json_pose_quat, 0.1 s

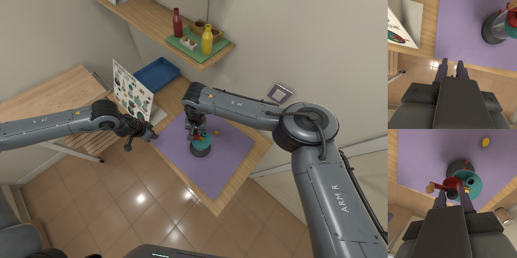R 498 36 1064, 0 0 -100, 6 -100 0, 34. L 455 247 1065, 26 -17 -95, -55 -83 0, 24. Base. Camera 221 8 1682, 43 6 -90, 13 -99 0
{"right": {"position": [0.498, 0.036, 1.064], "rotation": [0.002, -1.000, -0.029, 0.001], "gripper": 0.034}, "left": {"position": [0.455, 0.247, 1.065], "rotation": [0.047, 0.945, -0.285, 0.150], "gripper": 0.024}, "base": [0.000, 0.000, 0.000]}

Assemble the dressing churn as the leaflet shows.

{"right": {"position": [0.498, 0.037, 1.064], "rotation": [0.002, -0.979, -0.202, 0.001]}}
